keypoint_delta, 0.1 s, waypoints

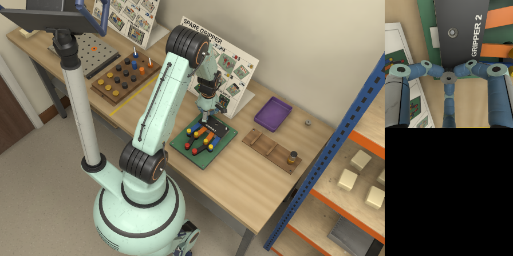R 70 1280 916, 0 100 0, -96 0 -28, 20, tips 0 -18 131, 16 8 131, -15 10 131. Base. Camera 1322, 0 83 55, 100 0 0

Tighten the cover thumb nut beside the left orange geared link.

R500500500485500479515500521t500512492i484492488m516490488 B500500500
